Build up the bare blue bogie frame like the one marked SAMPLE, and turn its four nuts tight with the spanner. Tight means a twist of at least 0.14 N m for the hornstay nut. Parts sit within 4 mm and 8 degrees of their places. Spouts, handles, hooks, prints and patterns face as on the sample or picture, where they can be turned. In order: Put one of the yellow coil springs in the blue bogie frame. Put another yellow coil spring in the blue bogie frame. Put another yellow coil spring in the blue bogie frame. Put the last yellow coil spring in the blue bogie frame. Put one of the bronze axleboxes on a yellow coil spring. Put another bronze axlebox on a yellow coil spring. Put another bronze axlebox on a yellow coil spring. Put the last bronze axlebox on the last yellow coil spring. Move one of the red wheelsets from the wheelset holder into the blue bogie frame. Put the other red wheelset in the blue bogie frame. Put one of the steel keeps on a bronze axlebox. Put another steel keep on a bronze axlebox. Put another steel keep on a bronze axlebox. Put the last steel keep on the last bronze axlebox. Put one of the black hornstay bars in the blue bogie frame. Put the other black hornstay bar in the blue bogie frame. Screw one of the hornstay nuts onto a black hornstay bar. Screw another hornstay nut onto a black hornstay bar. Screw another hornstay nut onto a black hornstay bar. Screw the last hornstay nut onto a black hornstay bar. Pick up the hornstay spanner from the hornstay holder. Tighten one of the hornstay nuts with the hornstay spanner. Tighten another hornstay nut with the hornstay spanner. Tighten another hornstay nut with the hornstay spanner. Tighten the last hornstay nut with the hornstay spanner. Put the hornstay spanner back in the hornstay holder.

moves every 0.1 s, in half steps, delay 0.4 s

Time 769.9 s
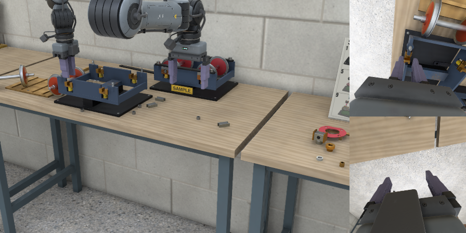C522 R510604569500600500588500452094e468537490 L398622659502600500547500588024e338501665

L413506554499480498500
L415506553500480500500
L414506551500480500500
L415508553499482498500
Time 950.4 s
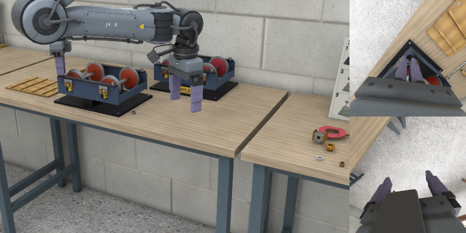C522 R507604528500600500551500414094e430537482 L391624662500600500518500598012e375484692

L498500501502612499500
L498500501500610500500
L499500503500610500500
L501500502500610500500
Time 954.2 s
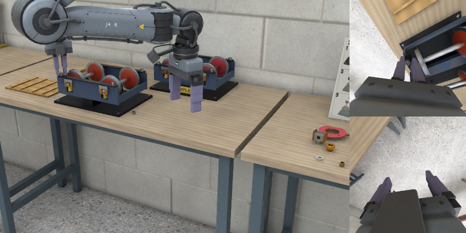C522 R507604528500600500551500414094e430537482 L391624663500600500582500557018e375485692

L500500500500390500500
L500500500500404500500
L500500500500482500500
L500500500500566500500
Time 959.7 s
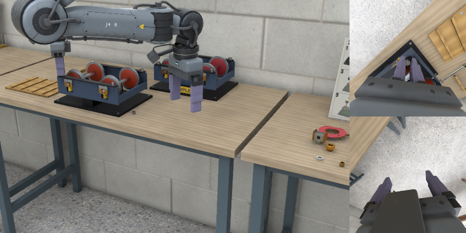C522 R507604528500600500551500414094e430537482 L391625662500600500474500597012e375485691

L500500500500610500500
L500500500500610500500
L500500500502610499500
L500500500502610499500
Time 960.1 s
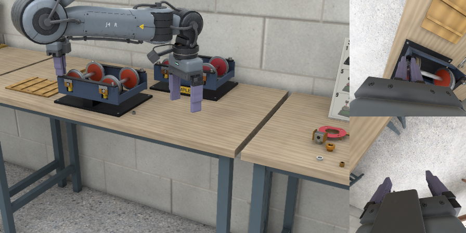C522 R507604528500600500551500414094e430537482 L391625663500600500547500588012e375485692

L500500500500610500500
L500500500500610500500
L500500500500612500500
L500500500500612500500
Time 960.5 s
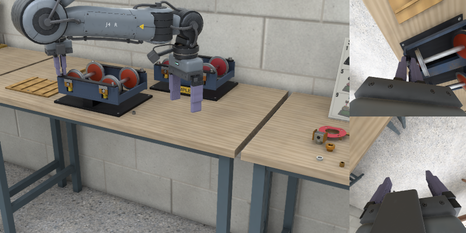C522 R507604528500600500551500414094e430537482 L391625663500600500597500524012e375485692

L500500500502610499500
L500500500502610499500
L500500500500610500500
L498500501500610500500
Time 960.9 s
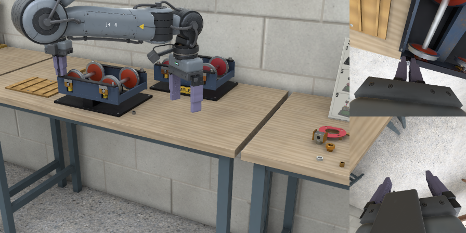C522 R507604528500600500551500414094e430537482 L391625663500600500583500444012e375485692

L498500501500610500500
L498500501500610500500
L498500501500604500506
L498500501501564502500
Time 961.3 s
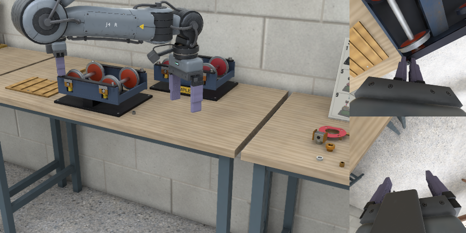C522 R507604528500600500551500414094e430537482 L391625662500600500514500401012e375485692

L498500501501522502500
hold
hold
hold
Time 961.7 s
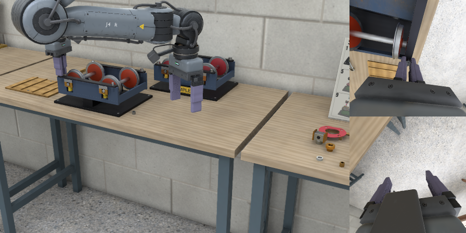C522 R507604528500600500551500414094e430537482 L391625662500600500441500419012e375485692

hold
hold
L502500499499456498500
L502500499500414500500
L498500501500398500500
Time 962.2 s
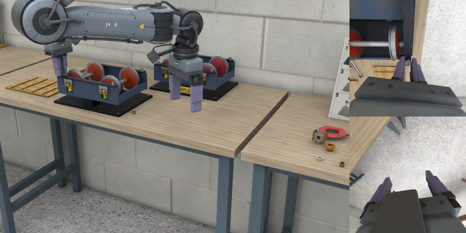C522 R507604528500600500551500414094e430537482 L391625663500600500438500422018e375485692

L501500502502396499500
L498500501500396500500
L502500499500398500500
L500500500500398500500
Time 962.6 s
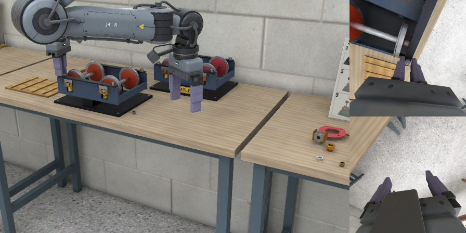C522 R507604528500600500551500414094e430537482 L391625662500600500484500401018e375485691

L500500500500396500500
L498500501500396500500
L500500500500396500500
L500500500500396500500
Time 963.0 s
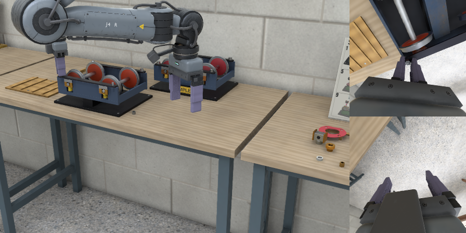C522 R507604528500600500551500414094e430537482 L391625663500600500559500419018e375485691

L500500500500398500500
L500498500498398501500
L499498498498396501491
L500500500500396500500
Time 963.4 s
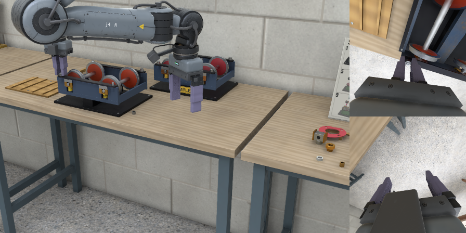C522 R507604528500600500551500414094e430537482 L391625663500600500599500485018e375485691

L500500500500412500500
L500500500501484502500
L500500500501560502500
L500500500500596500500
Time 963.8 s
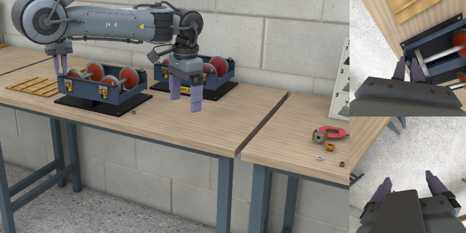C522 R507604528500600500551500414094e430537482 L391625663500600500581500559018e375485692

L500500500499604498500
L500500500500604500500
L500500500500602500500
L500500500500602500500
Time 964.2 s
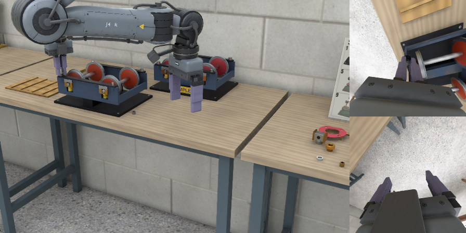C522 R507604528500600500551500414094e430537482 L391625663499600500593501537012e375485692

L500500500500604500500
L500500500500604500500
L500500500500604500500
L498500501500602500500
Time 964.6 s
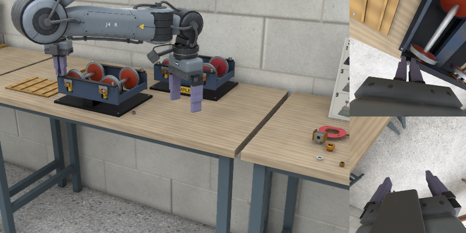C522 R507604528500600500551500414094e430537482 L391625663500600500592500461012e375485691

L498500501500596500500
L498500501500560500500
L498500501500520500500
hold
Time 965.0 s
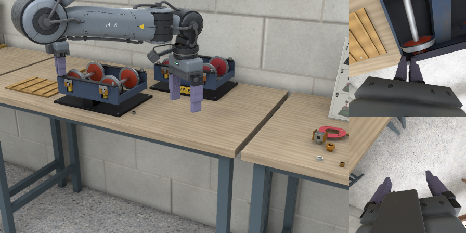C522 R507604528500600500551500414094e430537482 L391625663500600500538500407012e375485691

hold
L498500501500500500506
hold
hold
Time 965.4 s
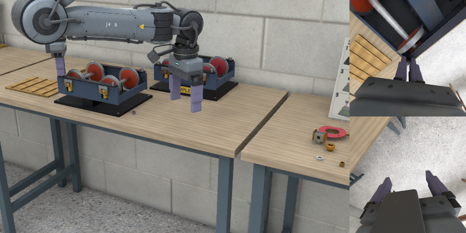C522 R507604528500600500551500414094e430537482 L391625662500600500512500401012e375485691

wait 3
L502490499
L502472499
L513458496500496500508
L535456485500490500500
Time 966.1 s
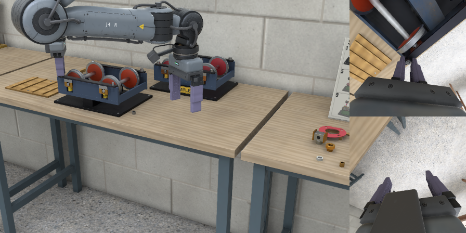C522 R507604528500600500551500414094e430537482 L391625663500600500512500401018e375485691

L561464474500484500500
L582472466500480500500
L595478462500478500500
L596484459500476500500
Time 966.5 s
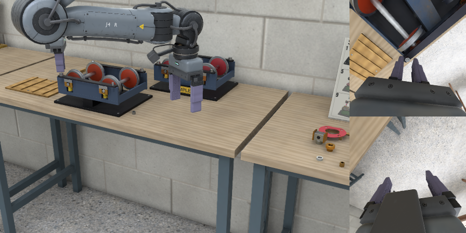C522 R507604528500600500551500414094e430537482 L393618662500600500514500401026e377479693

L596488459498476501500
L596490459498478501500
L597494461500478500500e525602488
L594500460500478500500
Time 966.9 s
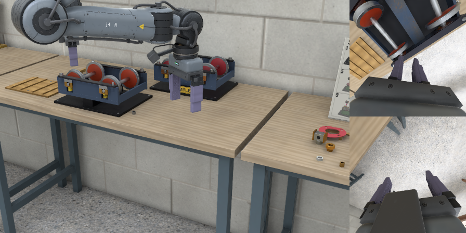C522 R507604528500600500551500414094e430537482 L411612654500600501529501404026e377485693

L595508462501478502500
L592520461501478502500
L587536464500476500500
L576554469501476502500
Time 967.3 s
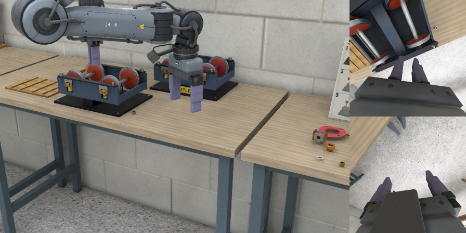C522 R507604528500600500551500414094e430537482 L432610645501600500545500411026e381506690

L563572474501478502500
L549586478500478500500
L530590488500480500500
L513586496500482500500
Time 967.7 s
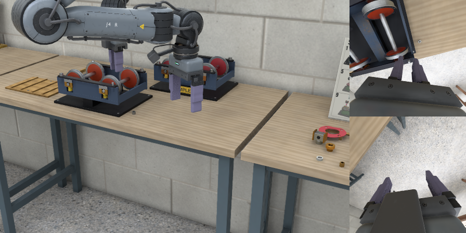C522 R507604528500600500551500414094e430537482 L452616637501600500560500420026e396530681

L504566498499486498500
L500540500
L498518501
L499508503
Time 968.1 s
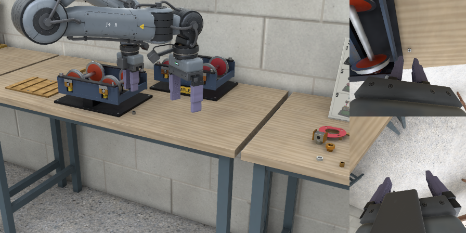C522 R507604528500600500551500414094e430537482 L462635632499600500572501431026e401540673

L498504501
hold
hold
hold
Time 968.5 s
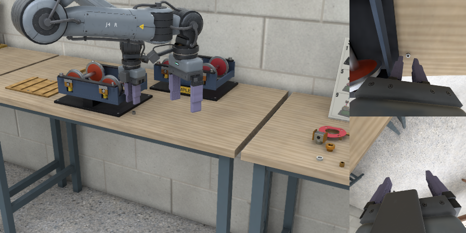C522 R507604528500600500551500414094e430537482 L462642632500600500575500434026e401541672

L500516500500498500500
L502532499
L501536497
L502534499
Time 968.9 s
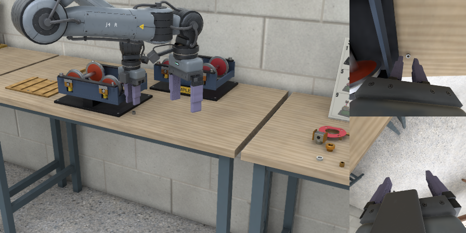C522 R507604528500600500551500414094e430537482 L462643632500600500575500434026e401541672

L501526502
L500516500502500499483
L500508500
L500504500500500500500
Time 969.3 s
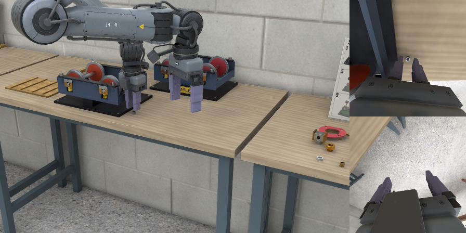C522 R507604528500600500551500414094e430537482 L462650632500600500576500435026e403543670

L500502500
hold
hold
hold
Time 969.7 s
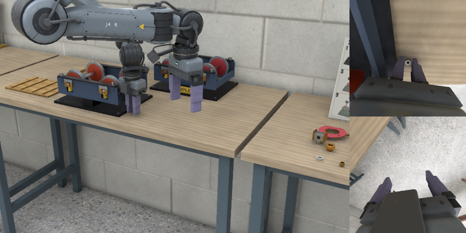C522 R507604528500600500551500414094e430537482 L462653632500600501576500435012e404544669

hold
L500490500
L500478500
L500460500
L500446500500502500500
L498442501500516500500
L496444502501530502500
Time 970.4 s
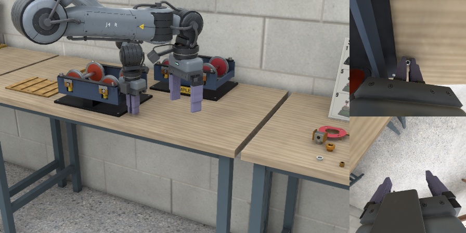C522 R507604528500600500551500414094e430537482 L462651632500600500576500435012e403543670

L494446501501536502500
L491446500498536501500
L483448502498536501500
L479450502500538500500
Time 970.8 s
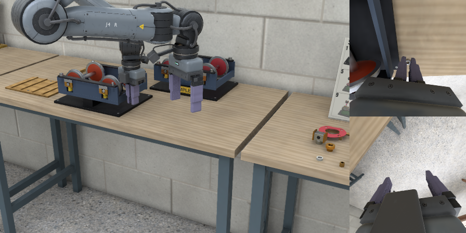C522 R507604528500600500551500414094e430537482 L462640632500600501570500429012e401540673

L471456501500538500500
L465460502501536502500
L459464502501536502500
L456472502500536500500
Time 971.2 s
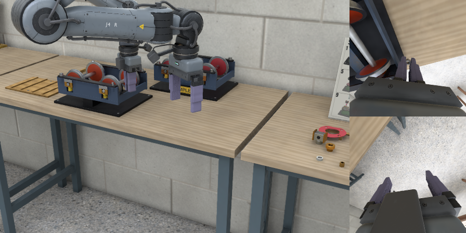C522 R507604528500600500551500414094e430537482 L459628633500600500548500412012e401535679

L453482501498534501500
L458490501498530501500
L476502501500520500500
L492512502
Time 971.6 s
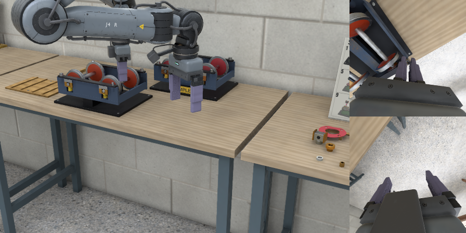C522 R507604528500600500551500414094e430537482 L451619633500600501521501402012e396527683

L500512500
L500508500
hold
hold
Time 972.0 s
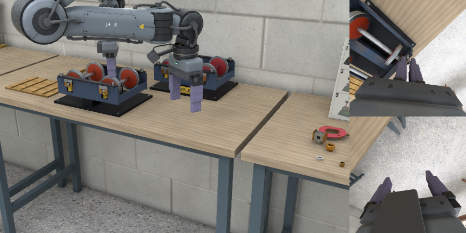C522 R507604528500600500551500414094e430537482 L444618633500600500502500400012e392523685

hold
L500504500499500498500
L500508500
L498514501
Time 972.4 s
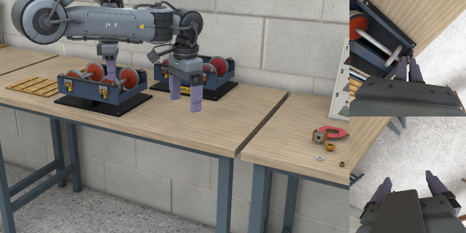C522 R507604528500600500551500414094e430537482 L444619633500600500502500400012e392523685

L500518500
L500514500
hold
hold
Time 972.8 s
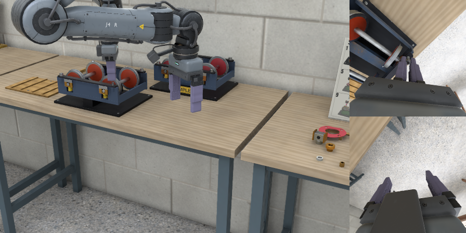C522 R507604528500600500551500414094e430537482 L444621633501600500502500400012e391523685

hold
L502498499
L504490498
L504486498500500504500
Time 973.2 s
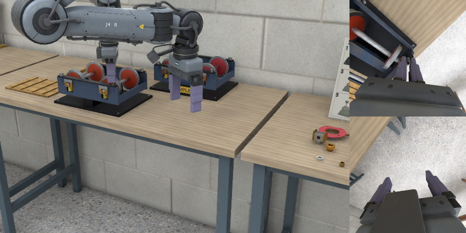C522 R507604528500600500551500414094e430537482 L444622633501600500502500400012e391523685

L500486500500500509500
L500492500500500509500
L500496500
hold
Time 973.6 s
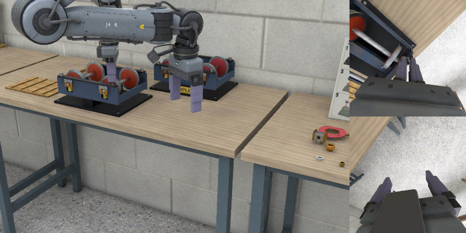C522 R507604528500600500551500414094e430537482 L444621633500600500502500400012e392524685

hold
hold
L500504500501500506500
L500508500501500511500
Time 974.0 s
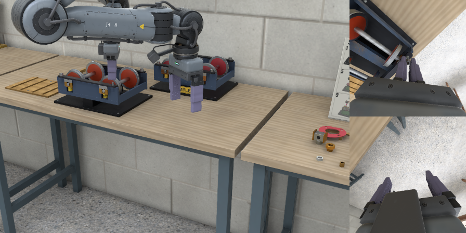C522 R507604528500600500551500414094e430537482 L444619633496600500502500400012e395526684

L503512501
L499514503
L496512502501500502500
L500510500
